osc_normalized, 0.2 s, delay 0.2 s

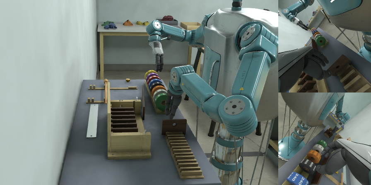R 293 -343 174, 0 0 -100, -2 100 0, 40, tips 15 19 124, 24 74 125, 6 74 125. L 299 94 98, 13 1 -99, -3 100 0, 24, tips 15 -27 125, 24 -66 126, 7 -66 125. Base. Camera 531 1236 601, -8 -94 -34, -100 8 3

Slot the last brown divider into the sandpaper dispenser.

[0.000, 0.000, 0.000, 0.000, 0.000, 0.000, 0.16, 0.000, 0.000, 0.000, 0.000, 0.000, 0.000, 0.000, 0.000, 0.000, 0.004, -0.001, -0.045, 0.000, 0.000, 0.000, 0.50, 0.000, 0.000, 0.000, 0.000, 0.000, 0.000, 0.000, 0.000, 0.000, 0.000, 0.000, 0.000]
